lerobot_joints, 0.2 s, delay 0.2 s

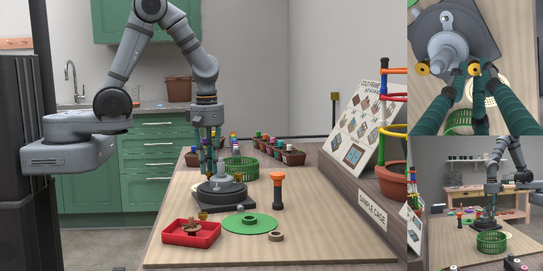R joints 16 -31 18 131 -10 36 -110, 473 27 108, 0 0 -100, -90 -44 0, 24. Torso joints 744. Base. Camera 514 -1223 439, -4 98 -18, 100 4 -4
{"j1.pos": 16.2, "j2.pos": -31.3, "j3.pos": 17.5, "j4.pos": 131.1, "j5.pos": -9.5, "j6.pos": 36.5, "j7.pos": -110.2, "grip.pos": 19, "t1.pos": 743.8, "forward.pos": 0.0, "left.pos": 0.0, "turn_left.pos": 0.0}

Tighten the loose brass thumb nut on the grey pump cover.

{"j1.pos": 9.7, "j2.pos": -21.4, "j3.pos": 16.1, "j4.pos": 133.6, "j5.pos": -8.9, "j6.pos": 34.6, "j7.pos": -62.1, "grip.pos": 14, "t1.pos": 743.7, "forward.pos": 0.0, "left.pos": -0.1, "turn_left.pos": 0.0}
